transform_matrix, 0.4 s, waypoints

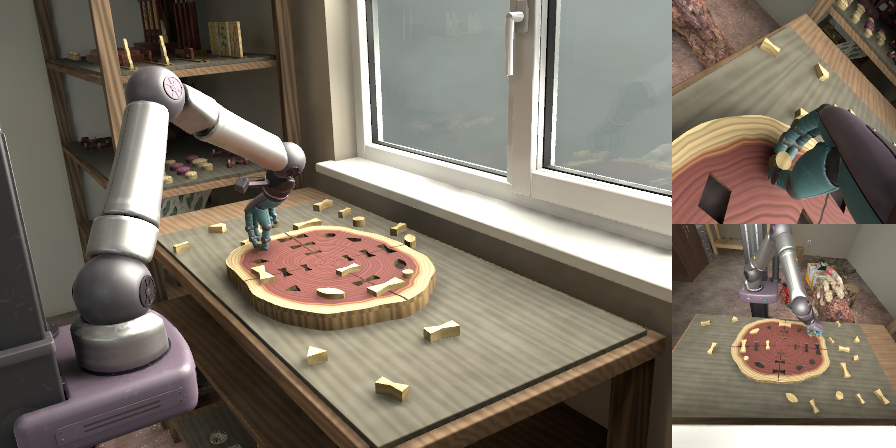R 463 384 64, -2 -2 -100, -15 99 -2, 14, tips 16 34 125, 21 63 125, 5 63 125, -10 40 66, -21 39 59. Base. Camera -94 -978 582, 46 83 -31, 86 -50 -6
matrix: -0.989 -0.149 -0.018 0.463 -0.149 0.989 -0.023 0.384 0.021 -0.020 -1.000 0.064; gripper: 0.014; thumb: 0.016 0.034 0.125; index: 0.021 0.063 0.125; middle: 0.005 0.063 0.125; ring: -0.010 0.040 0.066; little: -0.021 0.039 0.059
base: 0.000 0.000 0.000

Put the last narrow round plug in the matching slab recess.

matrix: -0.989 -0.145 -0.023 0.462 -0.144 0.989 -0.018 0.383 0.025 -0.014 -1.000 0.059; gripper: 0.001; thumb: 0.014 0.037 0.124; index: 0.021 0.062 0.126; middle: 0.004 0.062 0.126; little: -0.021 0.039 0.060
